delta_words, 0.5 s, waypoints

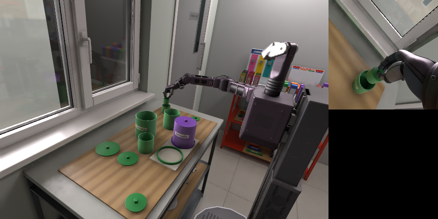R 69 532 1315, -15 99 5, -95 -15 27, 8, tips 14 31 104, 20 51 106, 5 52 106, -9 36 47, -18 35 43. Base. Camera 667, 4 43 90, 100 -9 0

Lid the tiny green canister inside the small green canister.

R right 2 down 15 near 3 tipright 3 close 8t501513495i499494498m500492497r500500500l500500500 B500500500
